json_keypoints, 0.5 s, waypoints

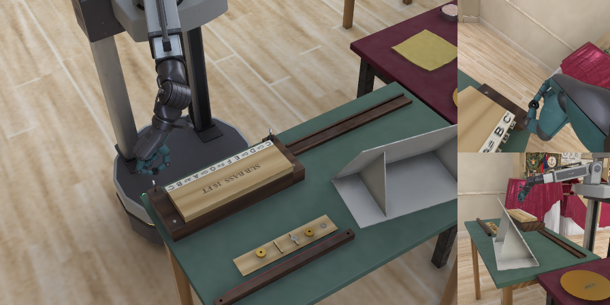R 597 -284 137, 14 -1 -99, 6 -100 1, 0, tips 18 32 104, 18 63 105, 7 32 72, -8 29 65, -17 31 58. Base. Camera 1715 -570 1334, -64 29 -71, 48 88 -7
{"arm": {"points": [580.7, -283.7, 255.8, 596.9, -274.3, 136.8, 598.1, -294.5, 137.1], "thumb": [18.0, 32.3, 103.7], "index": [18.4, 62.7, 104.6], "middle": [6.7, 32.5, 71.7], "ring": [-7.8, 29.4, 65.3], "little": [-17.1, 30.6, 58.0]}, "base": [0.0, 0.0, 0.000]}

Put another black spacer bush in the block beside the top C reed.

{"arm": {"points": [568.7, -289.0, 227.9, 584.6, -281.2, 108.8, 584.9, -301.1, 109.2], "thumb": [18.0, 34.3, 102.8], "index": [19.2, 59.5, 103.4], "middle": [6.8, 32.7, 73.3], "ring": [-8.7, 29.3, 65.4], "little": [-16.1, 31.4, 61.2]}, "base": [-0.1, 0.0, 0.000]}
